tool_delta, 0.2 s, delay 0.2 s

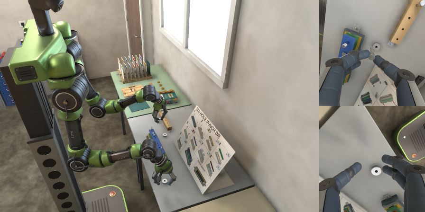R -1 1043 803, 0 100 0, -97 0 23, 38, tips 0 -28 145, 12 27 146, -12 27 146. L -16 966 1239, 0 100 0, 82 0 58, 14, tips 0 11 146, 12 -12 145, -12 -29 147. Base. Camera 1935, -1 57 82, 100 2 0

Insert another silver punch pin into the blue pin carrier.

R500500500500500500501t500500500i500500500m500500500 L437421504500500484496t500498499i500503499m500500500 B500500500
